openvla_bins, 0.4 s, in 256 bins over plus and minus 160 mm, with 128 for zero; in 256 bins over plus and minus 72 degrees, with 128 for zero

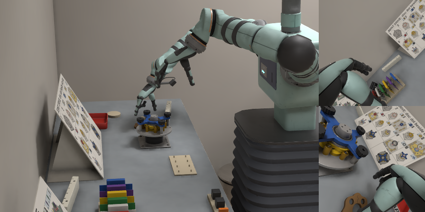R -59 22 2228, 0 94 34, -81 21 -55, 59, tips 13 -9 103, 13 88 104, 5 37 62. L 46 -66 1531, 0 94 34, 99 -3 11, 81, tips 13 10 103, 18 -89 104, 3 -90 105. Base. Camera 859, 0 -94 -34

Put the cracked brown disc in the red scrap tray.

120 139 156 128 114 124 187 128 128 128 128 128 128 128 128 128 128 128 128 128 128 128 255 128 128 128 128 128 128 128 128 128 128 128 128
